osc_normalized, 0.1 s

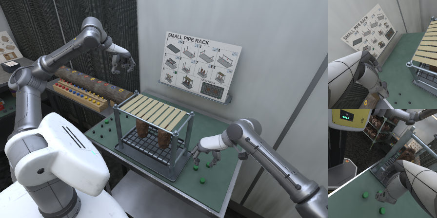R 502 -176 122, -1 0 -100, -26 97 0, 37, tips 14 23 134, 26 77 136, 7 75 135, -11 44 71. L 609 325 338, -1 0 -100, -87 49 1, 20, tips 16 -26 122, 17 -76 124, 7 -47 80, -11 -43 71. Base. Camera -1 -262 745, 69 40 -60, 52 -85 4

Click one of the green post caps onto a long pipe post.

[0.005, -0.013, -0.081, 0.005, 0.000, -0.008, 0.60, 0.000, 0.000, 0.000, 0.000, -0.009, 0.001, 0.000, 0.009, 0.001, 0.000, 0.000, 0.000, 0.000, 0.000, 0.000, 0.000, 0.000, 0.000, 0.61, 0.000, 0.000, 0.000, 0.000, 0.000, 0.000, 0.000, 0.000, 0.000, 0.000, 0.000, 0.000, 0.000, 0.000, 0.000]
